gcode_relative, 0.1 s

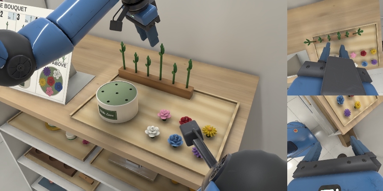R 332 -196 985, 44 19 -88, 84 -42 34, 94. L 680 121 1058, 42 -5 -90, -33 -94 -10, 33. Base. Camera 90 -211 1375, 67 40 -62, 51 -86 -1

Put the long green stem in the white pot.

T2 G91 G1 X6.4 Y-5.1 Z2.2 A-1.6 B0.1 C3.7 S30.0
